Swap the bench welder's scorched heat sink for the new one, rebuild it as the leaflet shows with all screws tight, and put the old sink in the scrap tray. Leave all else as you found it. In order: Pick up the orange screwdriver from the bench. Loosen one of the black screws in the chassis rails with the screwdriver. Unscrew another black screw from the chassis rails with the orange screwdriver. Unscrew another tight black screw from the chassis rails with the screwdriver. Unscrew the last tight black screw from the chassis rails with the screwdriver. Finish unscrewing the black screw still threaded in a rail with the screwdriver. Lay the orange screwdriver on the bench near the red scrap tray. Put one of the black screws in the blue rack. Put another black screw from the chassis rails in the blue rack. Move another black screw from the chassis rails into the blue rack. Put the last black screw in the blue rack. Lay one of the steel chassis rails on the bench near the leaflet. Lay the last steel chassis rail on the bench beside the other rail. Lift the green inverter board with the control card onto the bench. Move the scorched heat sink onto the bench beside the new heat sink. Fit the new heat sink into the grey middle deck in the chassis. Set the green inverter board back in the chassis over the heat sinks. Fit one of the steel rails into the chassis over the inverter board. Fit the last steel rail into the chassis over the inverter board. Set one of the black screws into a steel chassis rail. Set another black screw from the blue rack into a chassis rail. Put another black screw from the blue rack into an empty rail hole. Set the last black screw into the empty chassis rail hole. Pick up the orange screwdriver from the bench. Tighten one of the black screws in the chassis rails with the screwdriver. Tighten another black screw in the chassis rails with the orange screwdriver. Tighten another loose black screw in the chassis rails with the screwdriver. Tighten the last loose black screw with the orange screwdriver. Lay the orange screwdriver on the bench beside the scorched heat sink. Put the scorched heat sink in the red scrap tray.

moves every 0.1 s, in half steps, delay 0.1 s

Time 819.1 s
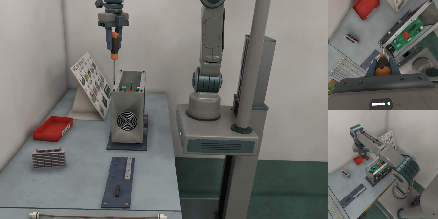C522 R455555536498600501544500590032e543498545

R502498501500394500500
R502498501498394499500
R500500500498396499500
R500500500500396500500
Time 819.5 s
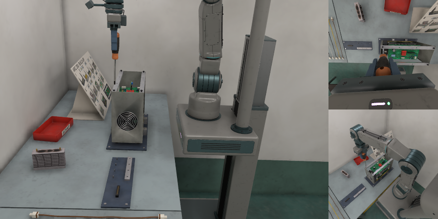C522 R456555537498600499467500594032e542497553

R500500500502396501500
R500500500500394500500
R498500499500394500500e495498514
R498498499500396500500
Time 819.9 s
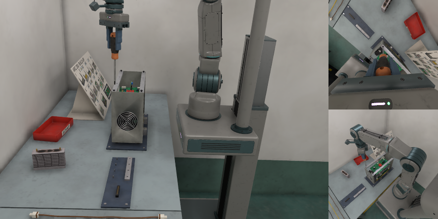C522 R455556537499600498406500533032e541496556

R502498501500396500500
R506500499500400500500
R520500500500422500500
R540502502500448500500
